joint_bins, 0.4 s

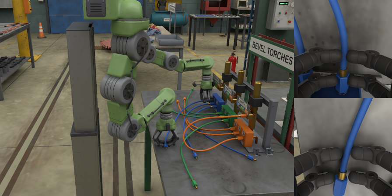R joints -46 -26 23 107 129 133 173, 259 -22 -3, 1 -4 -100, 100 7 0, 9, tips 18 -8 130, 18 17 130, -18 14 131, -18 -19 130. L joints 26 42 14 31 39 -105 -84, 605 427 35, 4 -9 -100, 2 100 -9, 3, tips 18 10 129, 18 -9 129, -18 -14 129, -18 13 129. Torso joints 805. Base. Camera 4 -1288 738, 12 93 -36, 99 -12 1

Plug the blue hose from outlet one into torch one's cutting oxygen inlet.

127 127 128 129 127 128 129 18 128 130 128 128 128 128 128 128 128 128 128 128 129 120 135 133 131 122 131 0 128 128 128 128 128 128 128 128 128 128 128 128 128 128 128 128
